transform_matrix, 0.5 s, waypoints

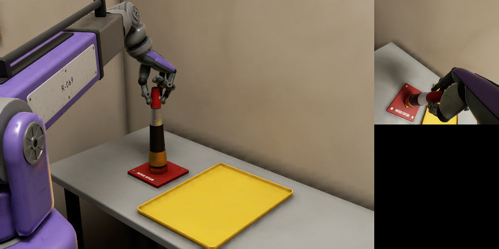R 604 390 1018, -15 -10 -98, 99 -2 -15, 20, tips 15 29 122, 23 64 123, 6 64 123, -8 29 64, -17 31 56. Base. Camera -109 -682 1483, 56 73 -39, 79 -61 -1
matrix: 0.002 0.988 -0.152 0.604 0.994 -0.018 -0.104 0.390 -0.105 -0.151 -0.983 1.018; gripper: 0.020; thumb: 0.015 0.029 0.122; index: 0.023 0.064 0.123; middle: 0.006 0.064 0.123; ring: -0.008 0.029 0.064; little: -0.017 0.031 0.056
base: 0.000 0.000 0.000

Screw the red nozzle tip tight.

matrix: 0.886 0.431 -0.170 0.604 0.447 -0.891 0.074 0.387 -0.119 -0.142 -0.983 1.016; gripper: 0.005; thumb: 0.017 0.046 0.116; index: 0.022 0.055 0.121; middle: 0.006 0.056 0.120; ring: -0.009 0.029 0.062; little: -0.017 0.031 0.057
